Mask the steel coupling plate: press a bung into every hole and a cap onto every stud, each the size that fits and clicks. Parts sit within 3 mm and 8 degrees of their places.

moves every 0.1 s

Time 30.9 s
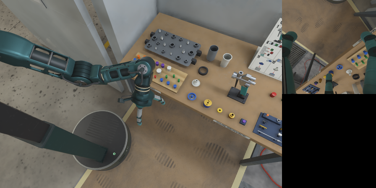C564 R486694325500600500534500594148t500416653i573542653m427542653e427646345

hold
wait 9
R501499503500499500500
R504496513500494499500
R509490529500486498500
R512484549501477498500
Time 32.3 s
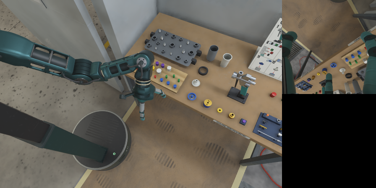C564 R488692330501600500524499597148t500416653i573542653m427542653e426646348

R512478565500470498500
R508474577499464497500
R502471583499462496500
R495471581498462496500
R489472574497465496500
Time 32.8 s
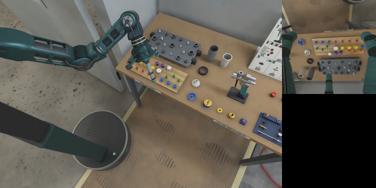C564 R489677373507600500456503590148t500416653i573542653m427542653e422648366

R486476561497470496500
R487482545498477497500
R491489527499486498500
R496495512500494499500
R500499503501498500500
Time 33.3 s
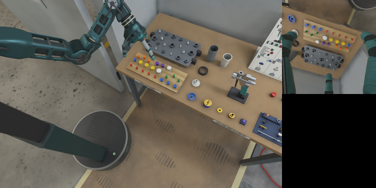C564 R484670390511599500432508573148t500416653i573542653m427542653e416649376

hold
hold
hold
B500500497
B500500492
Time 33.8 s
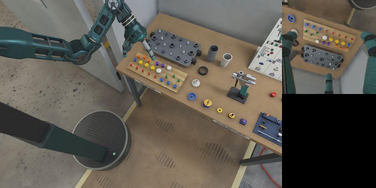C564 R484670390511599500432507573148t500416653i573542653m427542653e417649375

B500500484
B500500477
R500500499 B500500469
R500500499 B500500463
R500500499 B500500456
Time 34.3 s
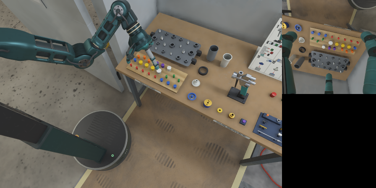C564 R490670376511599499441507580148t500416653i573542653m427542653e421649370

B500500450
B500500444
R500500499 B500500440
B500500434
B500500429
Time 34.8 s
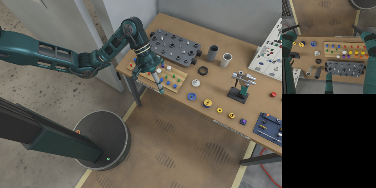C564 R497670347511599497459507591148t500416653i573542653m427542653e428649357

B500500425
B500500423
B500500419
R500499499 B500500417
B500500414
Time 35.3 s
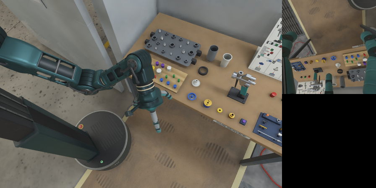C564 R497670307509599494487507599148t500416653i573542653m427542653e433649336

R500500500500501500500 B500500413
B500500412
B500500412
B500500413
B500500414
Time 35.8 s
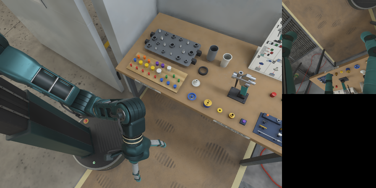C564 R483670265507599491520507598148t500416653i573542653m427542653e432648313

B500500416
B500500418
B500500422
B500500426
B500500430
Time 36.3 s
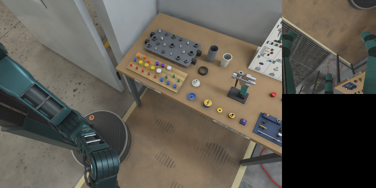C564 R459670233504599490547507588148t500416653i573542653m427542653e424648293

B500500433
B500500439
B500500444
B500500450
B500500456
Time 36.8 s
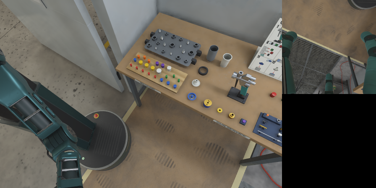C564 R437670214502599489564507576148t500416653i573542653m427542653e415649280

R501500501 B500500463
B500500470
B500500477
B500500484
R501499501500499500500 B500500491
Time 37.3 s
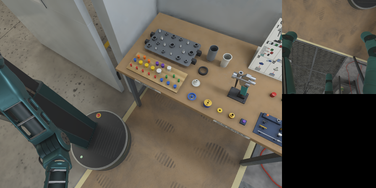C564 R426670208501599489571507570148t500416653i573542653m427542653e410649275

B501500499
B507500509
B515500521
R503501500 B523501533
B531501544
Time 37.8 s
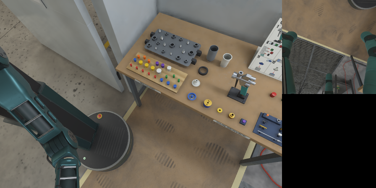C564 R441670211502599489566507575148t500416653i573542653m427542653e417649276

B539502553
B545502561
R503500501 B550503569
B554504574
B556504578
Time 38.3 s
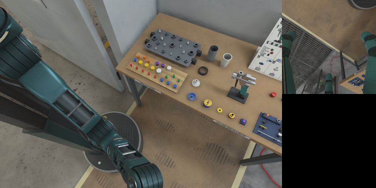C564 R493670229504599490545507589148t500416653i573542653m427542653e452649286

B558504579
B559505581
B559505580
B556504575
B553504570
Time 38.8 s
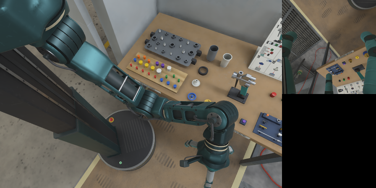C564 R546670267507599491518507598148t500416653i573542653m427542653e491648309

B548503566
B543503558
B536502549
B529502539
R497499498 B522501528
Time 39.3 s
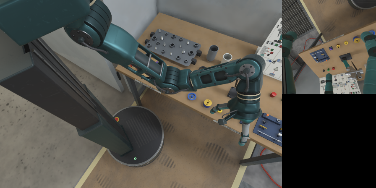C564 R574670299508599493499507600148t500416653i573542653m427542653e513648332

B514501517
R497499497
hold
hold
hold
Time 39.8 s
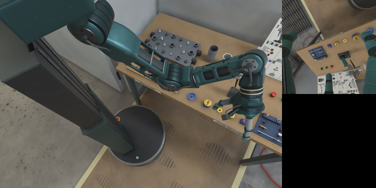C564 R576670302509599493497507600148t500416653i573542653m427542653e516649335

hold
R502501502
hold
hold
hold
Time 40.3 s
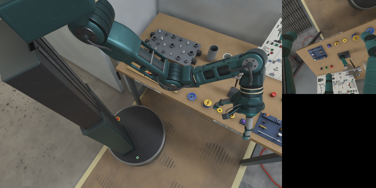C564 R576670302508599493497507600148t500416653i573542653m427542653e516649335

R501500509500497500500t500503500i497498500m503498500
R504500520500494500500t500509500i493496500m508496500
R505500534500490501500t500512500i490494500m510494500
R505500544500487501500t500510500i491495500m509495500
R504500554501483501500t500507500i491495500m509495500
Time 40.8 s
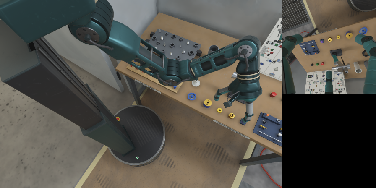C564 R578670318509599494481507598124t500429653i561535653m439535653e515650341

R501500560501481502500t500505500i491495500m509495500
R498500561501481502500t500505500i491495500m509495500
R494500561501481501500t500506500i491495500m509495500
R491500561501480501500t500507500i490495500m510495500
R487500561500479501500t500508500i490494500m510494500
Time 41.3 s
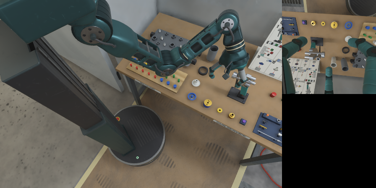C564 R575670350507600498447506585096t500439653i547527653m453527653e510653355

R483503559500480502500t500508500i490494500m510494500
R480507557501480502500t500508500i490494500m510494500
R477517552501481502500t500508500i490494500m510494500
R476524549501481501500t500509500i489494500m511494500
R472523549500480501500t500512500i489494500m511494500
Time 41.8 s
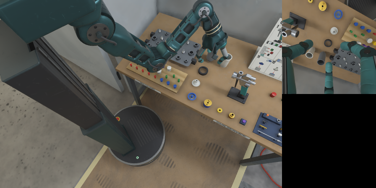C564 R562678378505600500421504561063t500453653i531518653m469518653e499659365

R468517549500480501500t500512500i489493500m511493500
R464515547500479501500t500513500i493496500m507496500
R461515545501478502500t500513499i494497499m506497499
R458516542500478502500t500513499
R455517539500478502500t500504499i493496498m507496498
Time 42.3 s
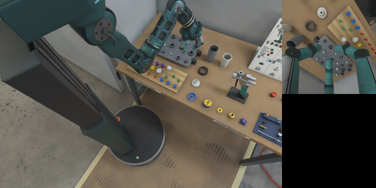C564 R544685400503600500404503529035t500472652i522512652m479512652e484664368

R453518535500478501500t500512495i481489491m519489491
R451518531500477501500t500503500i500500501m500500501
R448518528500477502500t500506499i495497498m505497498
R447518524500477502500t500497503i509505504m490505504
R451516519501478501500t500498502
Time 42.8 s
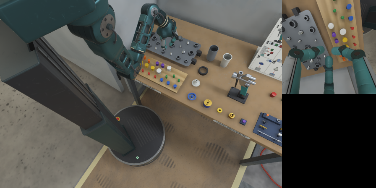C564 R517695415502600500401501488018t500479651i513508650m487508650e470668363

R456513514501481501500
R467509508500486501500i503502501
R479506505500491501500
R490503502500495501500
R497501501
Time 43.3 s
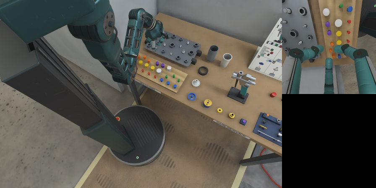C564 R501699419501600500406501465029t500477653i520511652m480511652e464669357

hold
hold
hold
R500504500e500504500
R500510500e500510500
R500518499e500517499
